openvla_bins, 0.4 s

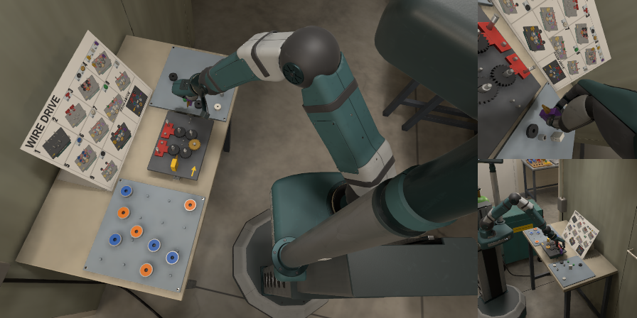R -168 -210 1014, 7 9 99, -96 -28 9, 2, tips 15 35 125, 16 61 125, 7 44 69. Base. Camera 1827, 5 -39 -92

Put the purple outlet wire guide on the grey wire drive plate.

128 128 128 128 128 128 0 128 128 128 128 128 128 128 128 128 93 128 128
